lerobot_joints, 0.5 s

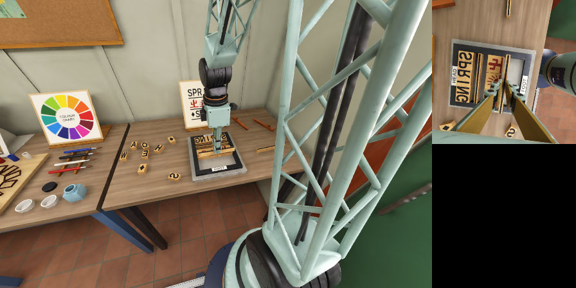R joints 9 11 136 -2 33 -80, 480 -76 100, -1 -2 -100, -96 29 0, 11. Torso joints 9. Base. Head -29 43. Camera 52 170 584, 64 -36 -68, -49 -87 0
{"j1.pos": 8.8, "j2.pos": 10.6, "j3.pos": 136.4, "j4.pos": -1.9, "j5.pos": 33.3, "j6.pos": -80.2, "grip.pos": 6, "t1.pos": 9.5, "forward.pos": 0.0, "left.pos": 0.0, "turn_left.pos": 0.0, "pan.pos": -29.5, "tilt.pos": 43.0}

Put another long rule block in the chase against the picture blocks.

{"j1.pos": 9.2, "j2.pos": 11.8, "j3.pos": 137.2, "j4.pos": -0.1, "j5.pos": 31.3, "j6.pos": -82.1, "grip.pos": 0, "t1.pos": 9.5, "forward.pos": 0.0, "left.pos": 0.1, "turn_left.pos": 0.0, "pan.pos": -29.3, "tilt.pos": 43.0}
